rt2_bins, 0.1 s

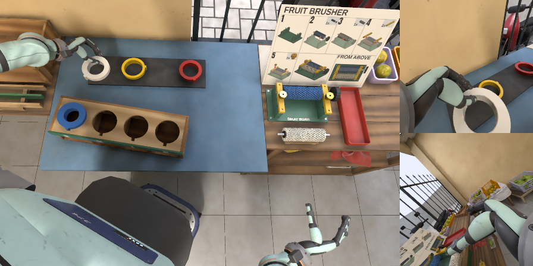R 336 -415 254, 98 19 -6, 19 -98 -5, 81, tips 13 -10 103, 18 89 104, 3 89 105. L 470 417 138, 19 -54 -82, -93 -37 4, 12, tips 13 -24 105, 18 -48 105, 3 -49 105. Base. Camera 162 -100 896, 30 10 -95, 48 -88 6

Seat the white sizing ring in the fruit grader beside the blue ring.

0 128 128 128 128 128 128 0 128 128 128 128 128 128 128 128 128 116 120 133 127 129 139 255 128 128 128 128 128 128 128 128 128 128 128 128
